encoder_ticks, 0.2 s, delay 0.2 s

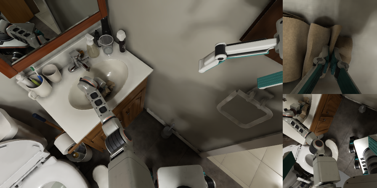R joints 160 1 -105 66 -64 107 -139, 406 83 1396, 23 24 -94, -13 -95 -28, 144. L joints 53 8 36 45 154 89 -12, 760 478 726, 44 -17 -88, 64 -63 44, 5. Torso joints 271. Camera 239 298 1669, 44 -7 -90, -6 -100 4
3863,2055,853,2799,1316,3270,463,144,2647,2140,2461,2564,3799,3063,1910,5,271

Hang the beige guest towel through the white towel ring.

3863,2055,853,2800,1316,3269,464,144,2639,2134,2455,2667,3785,3147,1910,0,271
